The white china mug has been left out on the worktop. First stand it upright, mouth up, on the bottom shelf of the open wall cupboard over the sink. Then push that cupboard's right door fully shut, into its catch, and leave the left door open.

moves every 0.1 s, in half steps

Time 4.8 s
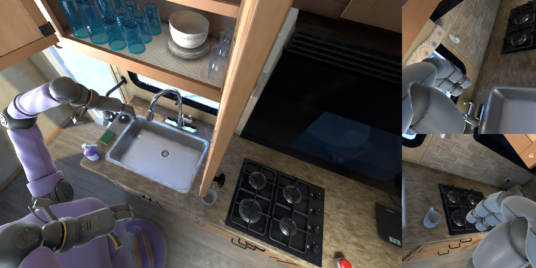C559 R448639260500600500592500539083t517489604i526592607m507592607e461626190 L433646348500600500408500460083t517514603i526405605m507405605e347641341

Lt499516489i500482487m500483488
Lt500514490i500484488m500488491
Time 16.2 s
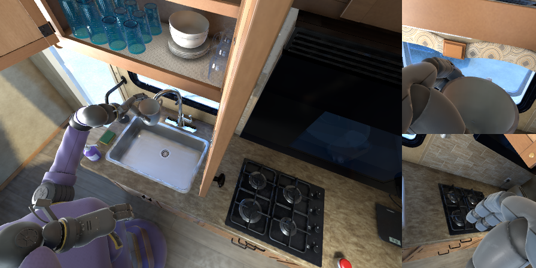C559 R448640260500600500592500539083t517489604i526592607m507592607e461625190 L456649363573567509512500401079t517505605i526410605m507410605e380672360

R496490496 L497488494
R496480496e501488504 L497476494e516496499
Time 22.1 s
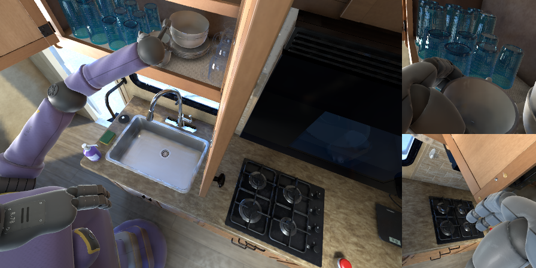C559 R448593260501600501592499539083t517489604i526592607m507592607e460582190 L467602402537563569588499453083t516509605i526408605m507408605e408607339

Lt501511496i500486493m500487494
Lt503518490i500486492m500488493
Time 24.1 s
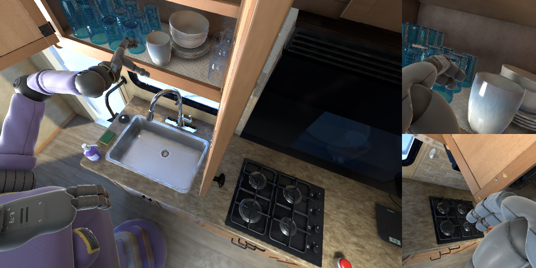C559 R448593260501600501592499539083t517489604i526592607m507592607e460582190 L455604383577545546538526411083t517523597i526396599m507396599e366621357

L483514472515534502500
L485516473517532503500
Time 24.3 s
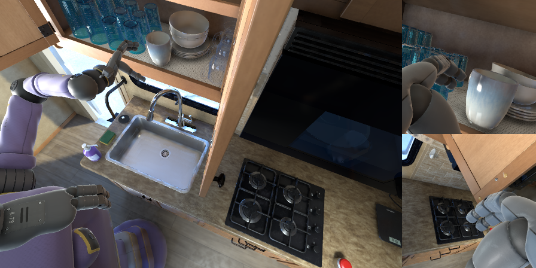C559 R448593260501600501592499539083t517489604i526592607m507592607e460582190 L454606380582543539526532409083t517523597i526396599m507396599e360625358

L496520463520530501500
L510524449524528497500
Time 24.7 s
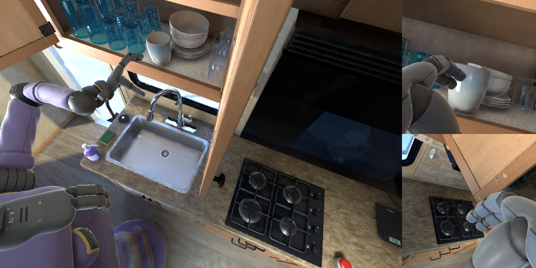C559 R448593260501600501592499539083t517489604i526592607m507592607e460582190 L458613369589534530511548413083t517523597i526396599m507396599e354632359

L555540413533512488500e544488506
L555536413534512487500e564492504
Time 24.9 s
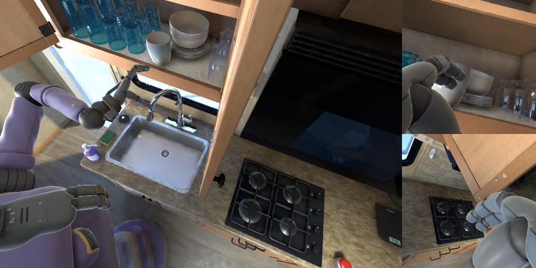C559 R448593260501600501592499539083t517489604i526592607m507592607e460582190 L464617359591527530510559420083t517523597i526396599m507396599e359630359

L555540413533512488500e572496504
L554538414533512486500e584496499
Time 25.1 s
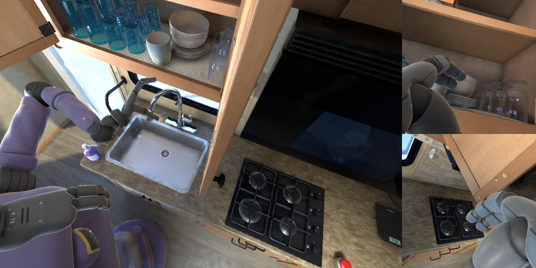C559 R448593260501600501592499539083t517489604i526592607m507592607e460582190 L471621351594519529509568427083t517523597i526396599m507396599e366630360

L554538414533512486500e592500493
L554538414534512487500e595506488
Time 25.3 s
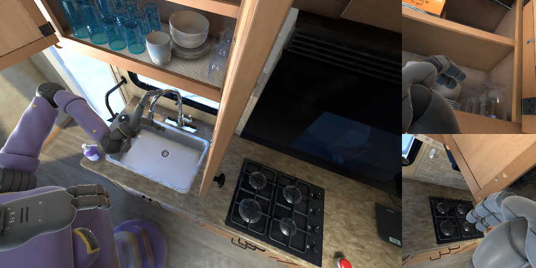C559 R448593260501600501592499539083t517489604i526592607m507592607e460582190 L477626342596511527509576436083t517523597i526396599m507396599e376629359

L555538413533512488500e594506484
L555538413533512488500e596512477
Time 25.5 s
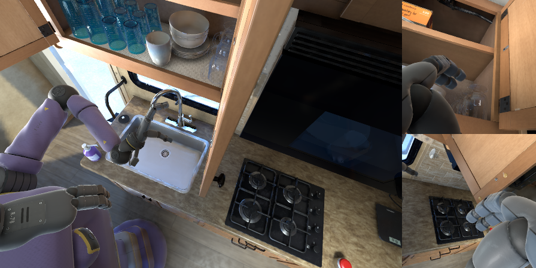C559 R448593260501600501592499539083t517489604i526592607m507592607e460582190 L483630333597504523510583445083t517523597i526396599m507396599e386630357

L555538416534512487500e590524473
L555538416534512487500e583540472
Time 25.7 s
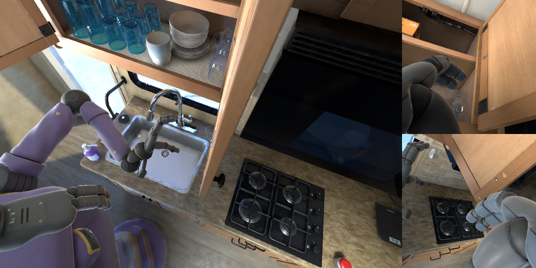C559 R448593260501600501592499539083t517489604i526592607m507592607e460582190 L489634324598497519512589456083t517523597i526396599m507396599e396633354

L555538416533512488500e582538465
L555538416533512488500e581530458
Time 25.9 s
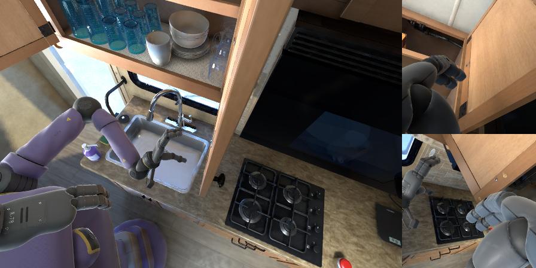C559 R448593260501600501592499539083t517489604i526592607m507592607e459582190 L496638315599490514514593466083t517523597i526396599m507396599e405637351

Re503500500 L553538416534512487500e571538456
L555538416533512488500e564544454
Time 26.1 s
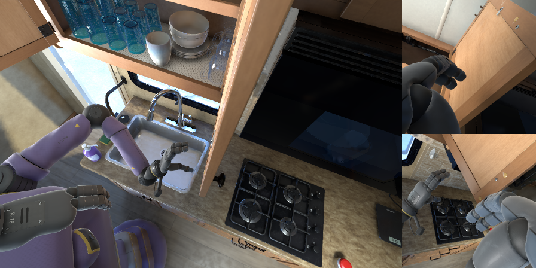C559 R448593260501600501592499539083t517489604i526592607m507592607e460582190 L502643306598484508517596478083t517523597i526396599m507396599e413641346

L565532423529510490500e564532446
Re501504501 L575524433524508491500e569522436
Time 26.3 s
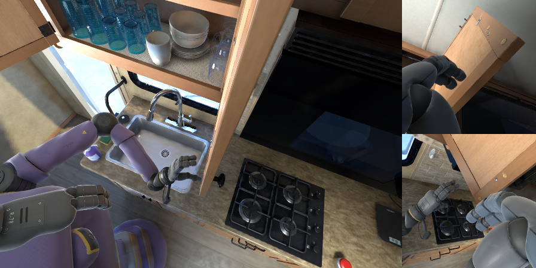C559 R448593260501600501592499539083t517489604i526592607m507592607e460581190 L509646298598480503520597487083t517523597i526396599m507396599e420645340

L587514449514506495500e566518430
L598506464e558520427
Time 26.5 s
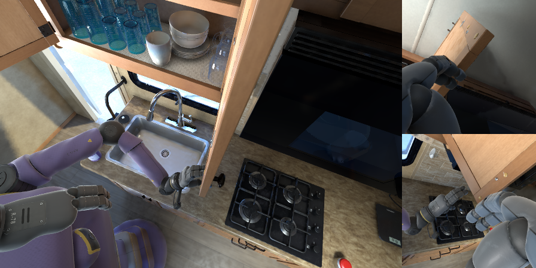C559 R448594260500600501592499539083t517489604i526592607m507592607e460582191 L519648293598478500521597491083t517523597i526396599m507396599e427647333

L597492472e551522425
L593492476e545536422
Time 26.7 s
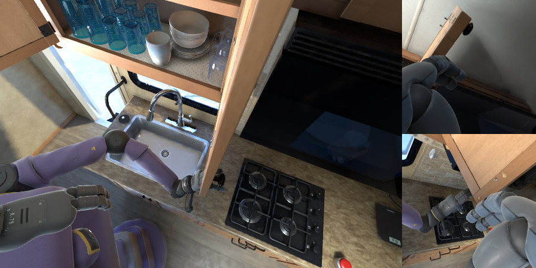C559 R448593260501600501592499539083t517489604i526592607m507592607e460581190 L530647291598478500521597491083t517523597i526396599m507396599e433649325

L571474483
L543440490
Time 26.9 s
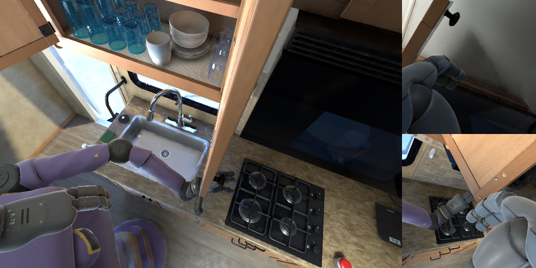C559 R448593260500600501592499539083t517489604i526592607m507592607e460582191 L537644289598479500521597491083t517523597i526396599m507396599e436652317

L516426496
L499436501
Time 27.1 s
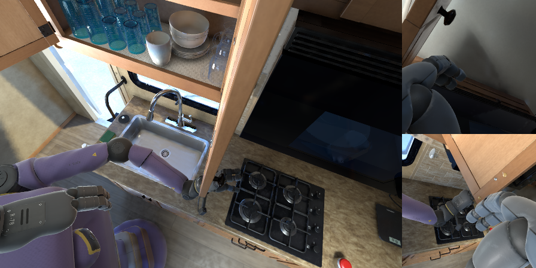C559 R448593260501600501592499539083t517489604i526592607m507592607e460582191 L539637289598479500521597491083t517523597i526396599m507396599e437648317

L493458501
hold
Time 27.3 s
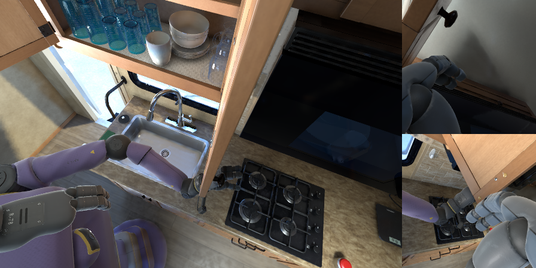C559 R448593260501600501592499539083t517489604i526592607m507592607e460582191 L538633289598479500521597491083t517523597i526396599m507396599e437646318

hold
hold
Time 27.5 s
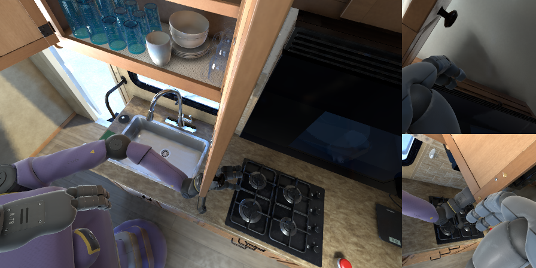C559 R448593260501600501592499539083t517489604i526592607m507592607e460582191 L538633289598479500521597491083t517523597i526396599m507396599e437646318

L494496500
L477496502
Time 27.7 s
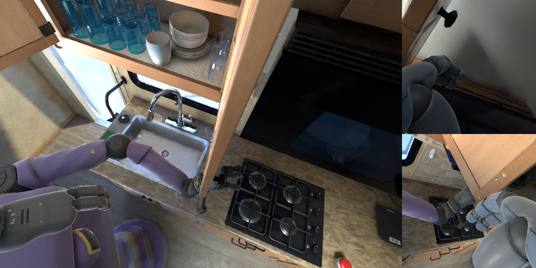C559 R448593260501600501592499539083t517489604i526592607m507592607e460582191 L538633289598479500521597491083t517523597i526396599m507396599e436646318

L462494506500498500500e482486530
L452496507501494501500
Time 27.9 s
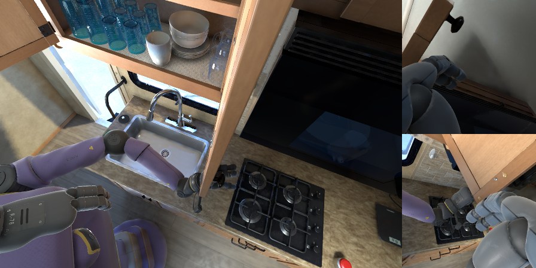C559 R448593260501600501592499539083t517489604i526592607m507592607e460582190 L533633290598479501521597491083t517523597i526396599m507396599e435644322

L446496504501492499500
L436496502501490499500
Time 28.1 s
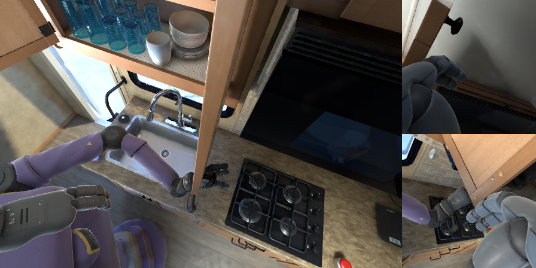C559 R448593260501600501592499539083t517489604i526592607m507592607e460581190 L528633291598479504521597492083t517523597i526396599m507396599e432643326

L428494505500486500500e472494540
L415494511500484500500e464488544
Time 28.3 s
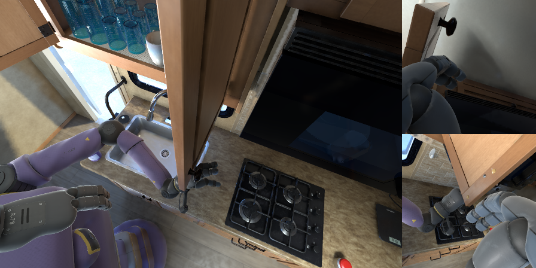C559 R448594260500600501592499539083t517489604i526592607m507592607e460582190 L520633291597479510521597493083t517523597i526396599m507396599e429643331

Re501502501 L405496518500482497500e459494547
L401494526500482497500e456498547
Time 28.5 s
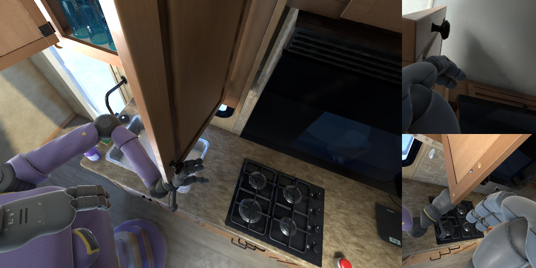C559 R448594260501600501592499539083t517489604i526592607m507592607e460581190 L509633294596478516523597495083t517523597i526396599m507396599e424641336

L403502533500482500500e450498549
L406494543500482500500e446494545
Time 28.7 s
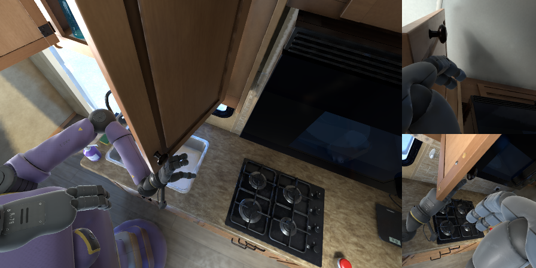C559 R448593260500600501592499539083t517489604i526592607m507592607e460582191 L499632298595479522523597496083t517523597i526396599m507396599e419641341

L409496549500482500500e442496546
L415496555500482497500e436498546
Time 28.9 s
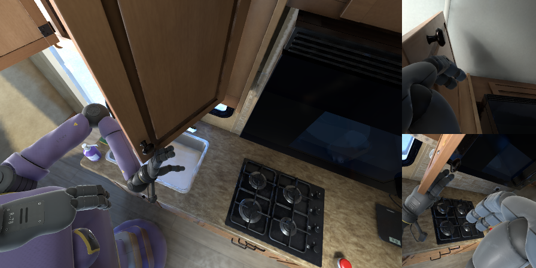C559 R448593260501600501592499539083t517489604i526592607m507592607e460582191 L489632304593479529523597498083t517523597i526396599m507396599e412640346

L419498559500482497500e428518543
L425494567500482497500e418524544
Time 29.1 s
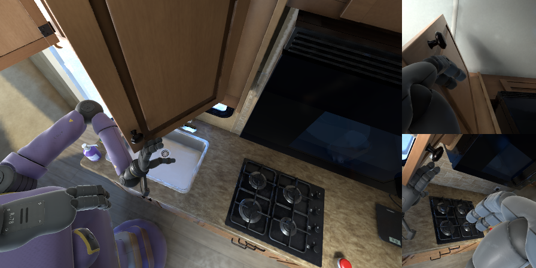C559 R448593260501600501592499539083t517489604i526592607m507592607e460582191 L481632311591478535524597499083t517523597i526396599m507396599e404642351

L428496572501482499500e415510538
L435498577501482499500
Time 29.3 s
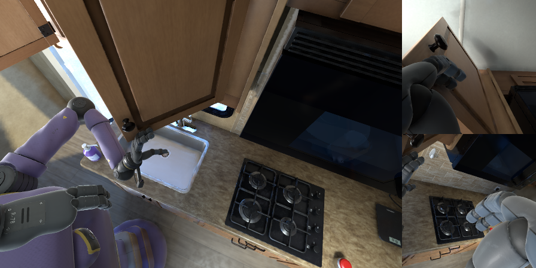C559 R448594260500600501592499539083t517489604i526592607m507592607e460582191 L473632320588478541524597502083t517523597i526396599m507396599e395643356

L441494580501482499500
L448496582500482500500
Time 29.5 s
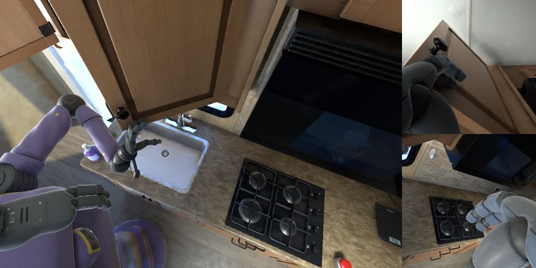C559 R448593260501600501592499539083t517489604i526592607m507592607e459582191 L467632329586477547524597503083t517523597i526396599m507396599e385644359

L453496587500480500500e422494513
L460496589501480499500
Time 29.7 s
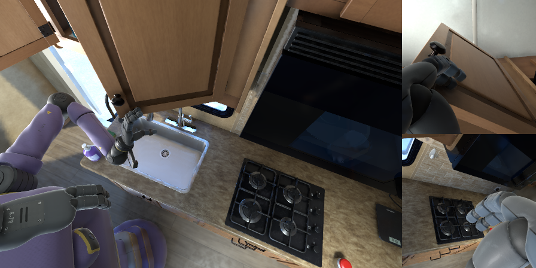C559 R448593260501600501592499539083t517489604i526592607m507592607e460582191 L462631339582477553523597505083t517523597i526396599m507396599e376643360

L467494591500480497500
L474496590500482497500
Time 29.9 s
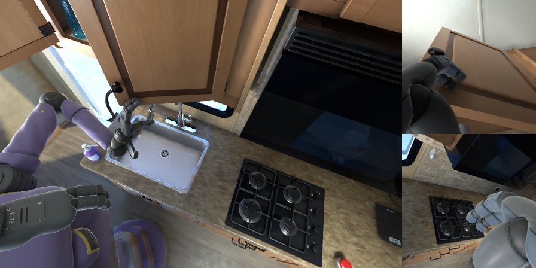C559 R448593260501600501592499539083t517489604i526592607m507592607e460582191 L459631350578477558524597507083t517523597i526396599m507396599e369643361

L481496586500482500500
L489496576500484500500
